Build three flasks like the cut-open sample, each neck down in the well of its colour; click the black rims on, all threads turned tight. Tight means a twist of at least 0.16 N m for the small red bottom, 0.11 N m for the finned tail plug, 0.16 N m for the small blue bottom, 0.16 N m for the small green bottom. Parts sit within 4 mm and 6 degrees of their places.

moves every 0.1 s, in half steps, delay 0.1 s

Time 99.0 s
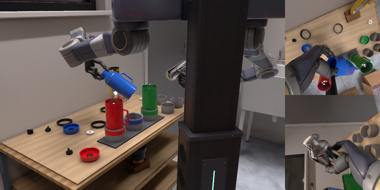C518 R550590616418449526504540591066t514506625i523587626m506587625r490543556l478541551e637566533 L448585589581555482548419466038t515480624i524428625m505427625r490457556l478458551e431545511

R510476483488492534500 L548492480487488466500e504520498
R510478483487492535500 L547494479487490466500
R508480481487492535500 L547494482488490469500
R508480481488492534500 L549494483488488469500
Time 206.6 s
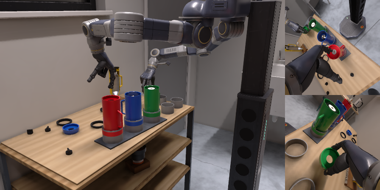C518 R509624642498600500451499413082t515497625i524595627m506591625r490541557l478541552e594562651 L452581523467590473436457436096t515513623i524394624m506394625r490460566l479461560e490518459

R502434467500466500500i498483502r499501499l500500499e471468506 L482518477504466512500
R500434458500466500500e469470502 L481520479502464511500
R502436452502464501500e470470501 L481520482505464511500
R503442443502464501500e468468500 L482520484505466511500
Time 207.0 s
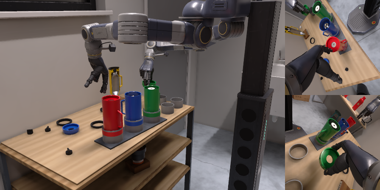C518 R509609634497600500477499403082t515497625i524595627m506591625r490542556l478542551e589554653 L447585518468588466460455420096t515513623i524394624m506394625r490460566l479461560e494518455

R504446436500466500500e465474495 L483522483506466509500
R505452430501466498500e461480489 L482522484506464509500
R505460430501468498500e462482488 L483522486506466509500
R503476458500480500500 L491514491504480505500
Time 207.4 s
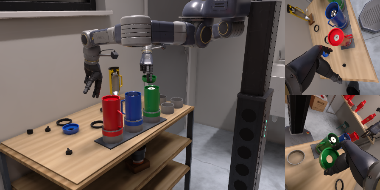C518 R509598619497600501503501400081t515497625i524595627m506591625r490542556l478542551e582549652 L443590515472588461486456411096t515513623i524394624m506394625r490460566l479461560e496520451

R504492488 L500502497
hold
hold
hold
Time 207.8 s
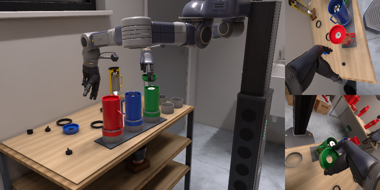C518 R509596616497600500509501400081t515497625i524595627m506591625r490542556l478542551e580547652 L442591514473588461492457410096t515513623i524394624m506394625r490460566l479461560e497521451

hold
hold
R504500501 L504498498
hold
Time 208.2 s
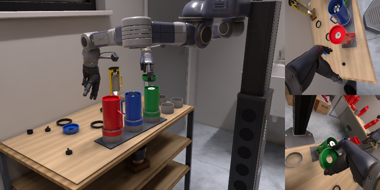C518 R509596616497600500509501400081t515497625i524595627m506591625r490542556l478542551e580547652 L442591514473588461491457410096t515513623i524394624m506394625r490460566l479461560e497521451

hold
hold
hold
R506488467500484500500 L493508495503484502500
R509480435500470500500 L485520490508470506500
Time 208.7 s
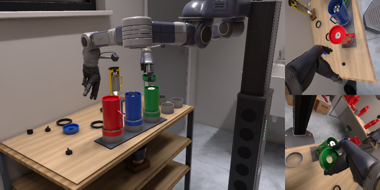C518 R509596616497600500509500400081t515497625i524595627m506591625r490542556l478542551e580547652 L442591514473588461491457410096t515513623i524394624m506394625r490460566l479461560e497521450

R507482424501464498500t504547497i497483502m500476497r500501500 L483526486510464507500
R507490429501464498500e452490471 L482526484508464506500
R509500435501466498500e455490470 L482526487508464506500
R509508445500466497500e459496468 L484524491508464506500
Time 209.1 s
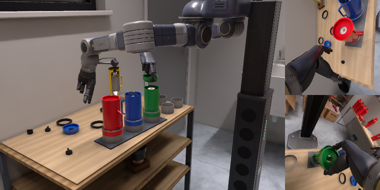C518 R510593601498600500534501406081t516497625i523595627m506591626r490543556l478542551e571546647 L438597511479589460516463408096t515513623i524394624m506394625r490460566l479461560e499525449

R509514463500470497500e465500470 L486524492511464505500
R506516477500476497500 L484526491511466505500
R505510489498486499500 L483526490509466504500
Rt501547497i499484502m500476496 L483526493509464504500
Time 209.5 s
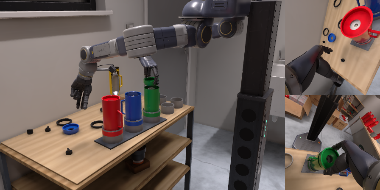C518 R511596592500600500555500416081t516497625i523595627m506591626r490543556l478542551e563545641 L434603509487592463542471414096t515513623i524394624m506394625r490460566l479461560e499528448

L485526494511464505500
L485526494512466504500
R503500500 L484526491510464503500
L484526491509464504500e494520508
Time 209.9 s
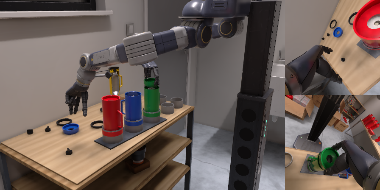C518 R512596591500600500556500417081t516497625i523595628m506591626r490543556l478542551e563546640 L430609507494595468565479427096t515513623i524394624m506394625r490460566l479461560e500534448

L485528494509466504500e493520510
Rt500547497 L486526495512466504500e496526509
L486526495510464503500
L485528494510464503500
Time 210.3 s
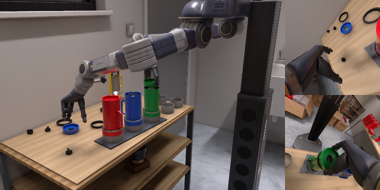C518 R511597591500600500556499417081t515497625i523595628m506591626r490543556l478542551e563546640 L426616506500597475583486446096t515513623i524394624m506394625r490460566l479461560e499539449

L486528495509464504500
L489528495509464504500
L488528496509464504500
L488526496509464504500e494530518
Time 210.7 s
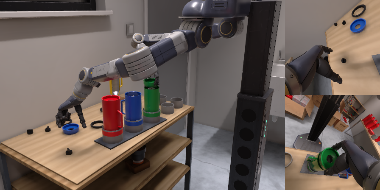C518 R511597591500600500556500417081t514497625i523594628m506591626r490543556l478542551e563546640 L423622505504598482594490467096t515513623i524394624m506394625r490460566l479461560e499546452

L490526497508464503500e493526520
L491528496508464503500e494532523
L491528499507464505500e497532522
L492528497507464505500e494530525
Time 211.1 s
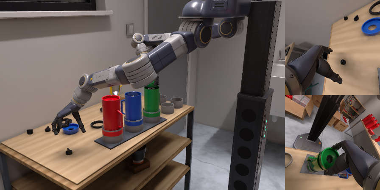C518 R511597591500600500556500417081t514497625i523594628m506591626r490543556l478542551e563546640 L420629504506599491600494494096t515513623i524394624m506394625r490460566l479461560e498553456

L492528497505464506500e493528527
L494528498505464506500e492528529
L497526500504464505500
L498526499502464504500
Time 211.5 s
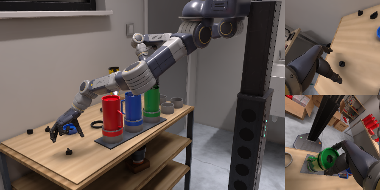C518 R511597591500600500556500417081t514497625i523594628m506591626r490543556l478542551e563546640 L417636504503600498597497525096t515513623i524394624m506394625r490460566l479461560e498559461

L500524500501468506500
L501518498501474506500
L503508500500486503500
hold
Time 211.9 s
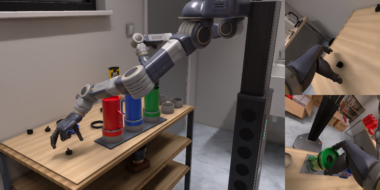C518 R511597591500600500556499417081t514497625i523594628m506591626r490543556l478542551e563546640 L416642504500600500588500548096t515513623i524394624m506394625r490460566l479461560e497564467

L503498500
hold
Lt500496501i500504501m500504500
R504508501 Lt500488501i500512501m500512500
R504518501 Li500512501m500512500
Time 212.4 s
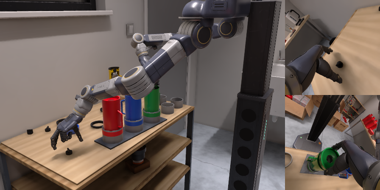C518 R511597591500600500556500417081t514497625i523594628m506591626r490543556l478542551e563546640 L416642504500600500587500549096t515510624i524397625m506396625r490460566l479461560e497565467

R503518500 Lt500487500i500512500m500512500
R503514500502500501500 Lt499487500i500511500m500512500
R504512501 Lt500486500i500511500m500512500
R503508502500506500500 Lt500487500i500511500m500512500
